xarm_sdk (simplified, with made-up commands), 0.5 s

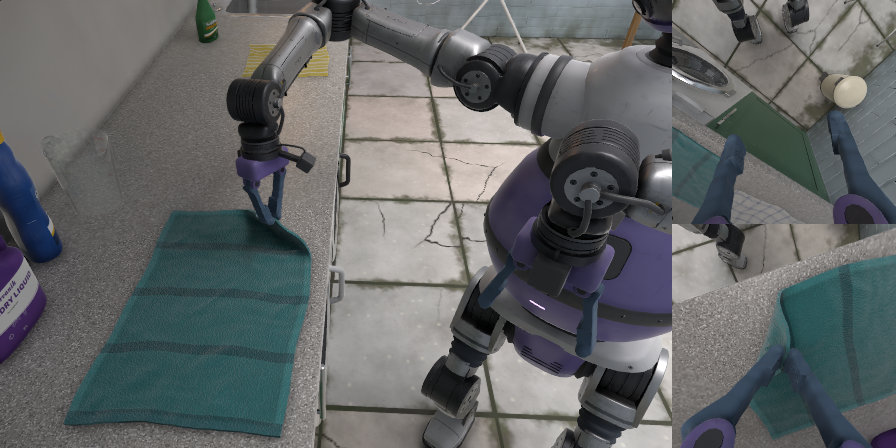R 396 -484 991, 10 13 -99, 100 1 10, 2. L 445 -6 1105, 0 0 -100, 0 100 0, 100. Camera 883 36 1569, -61 -46 -65, -60 80 0
right.set_servo_cartesian([395.6, -483.9, 990.7, 174.3, -7.2, 91.4])
right.set_gripper_position(20)
left.set_servo_cartesian([445.4, -6.1, 1105.3, -180.0, -0.1, 180.0])
left.set_gripper_position(850)

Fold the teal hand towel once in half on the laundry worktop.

right.set_servo_cartesian([334.3, -481.8, 990.1, 170.6, -12.6, 92.8])
right.set_gripper_position(5)
left.set_servo_cartesian([445.1, -5.8, 1104.9, -180.0, 0.0, 180.0])
